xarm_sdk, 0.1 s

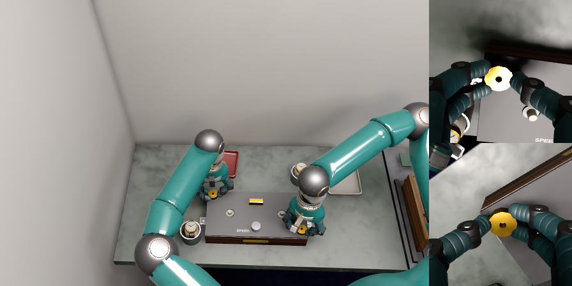R 373 -18 870, -1 0 -100, 84 54 -1, 15, tips 0 -17 144, 12 16 146, -12 16 146. L 583 143 871, -1 0 -100, -41 -91 0, 16, tips 0 17 144, 12 -17 146, -12 -15 145. Base. Camera -26 391 1963, 56 -24 -79, -45 -89 -4
right.set_servo_cartesian([373.5, -18.3, 870.0, -179.5, -0.4, 122.6])
right.set_gripper_position(104)
right.move_thumb(0.0, -16.6, 144.3)
right.move_index(11.5, 15.8, 145.7)
right.move_middle(-11.5, 16.2, 145.5)
left.set_servo_cartesian([583.4, 143.3, 870.9, 179.9, 0.4, -24.0])
left.set_gripper_position(108)
left.move_thumb(0.0, 17.0, 144.2)
left.move_index(11.5, -17.1, 146.3)
left.move_middle(-11.5, -14.9, 145.3)
base.move(0.0, 0.0, 0.0)

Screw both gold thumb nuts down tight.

right.set_servo_cartesian([374.1, -17.5, 871.0, -179.3, 0.0, 92.0])
right.set_gripper_position(7)
right.move_thumb(0.0, 17.9, 123.2)
right.move_index(11.5, -12.7, 131.4)
right.move_middle(-11.5, -11.2, 132.0)
left.set_servo_cartesian([584.8, 143.6, 872.0, 179.7, -0.1, -54.4])
left.set_gripper_position(7)
left.move_thumb(0.0, -17.3, 123.4)
left.move_index(11.5, 13.9, 130.3)
left.move_middle(-11.5, 10.4, 132.5)
